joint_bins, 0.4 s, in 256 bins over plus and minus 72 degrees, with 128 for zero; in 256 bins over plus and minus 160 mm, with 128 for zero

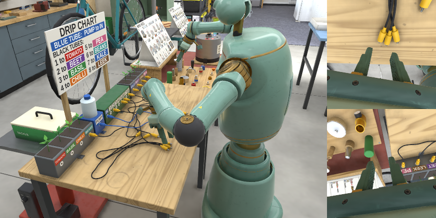R joints 122 86 -102 133 105 -92 76, 456 -360 155, 42 0 -91, 0 100 1, 30. L joints 66 73 -59 131 141 -134 -89, 328 329 60, -29 8 -95, -27 -96 0, 37. Torso joints 230. Base. Camera 75 1173 692, 26 -83 -49, -96 -29 -2

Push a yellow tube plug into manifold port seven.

128 128 128 128 128 128 128 69 115 128 129 128 110 139 120 87 128 128 128 128
